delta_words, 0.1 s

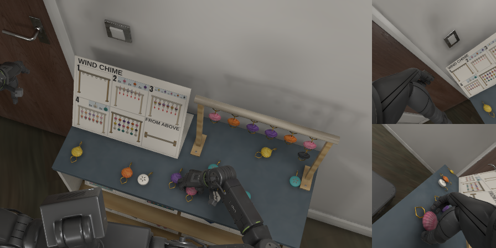R 22 1678 576, 0 100 0, -95 0 31, 48, tips 12 9 105, 20 70 105, 5 70 105, -8 34 55, -18 33 50. L -467 1218 726, 0 100 0, -15 0 -99, 81, tips 13 10 103, 18 -89 104, 3 -90 105, -11 -90 102, -24 -88 86. Base. Camera 2455, 0 90 44, 100 0 0

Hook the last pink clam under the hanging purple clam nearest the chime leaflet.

R left 1 down 4 tipaway 0 close 27t500512500i500488500m500488500r500500500l500500500 L right 0 B500500500
